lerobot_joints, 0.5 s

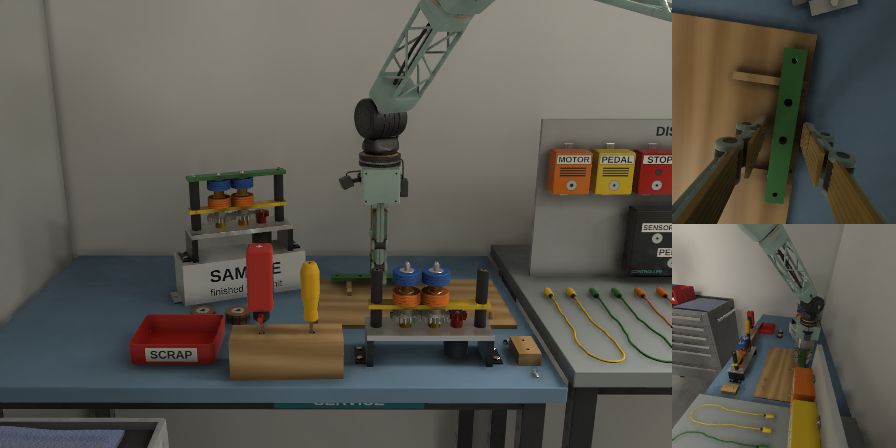R joints -2 72 66 0 42 -58, 1012 34 14, 0 0 -100, 87 -49 1, 49. Torso joints 328. Camera -236 840 563, 84 -47 -29, -49 -87 0
{"j1.pos": -2.1, "j2.pos": 71.6, "j3.pos": 66.0, "j4.pos": -0.4, "j5.pos": 42.2, "j6.pos": -58.3, "grip.pos": 28, "t1.pos": 328.2}

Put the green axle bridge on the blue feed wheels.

{"j1.pos": -2.1, "j2.pos": 71.6, "j3.pos": 65.9, "j4.pos": -0.4, "j5.pos": 42.4, "j6.pos": -58.3, "grip.pos": 10, "t1.pos": 328.2}
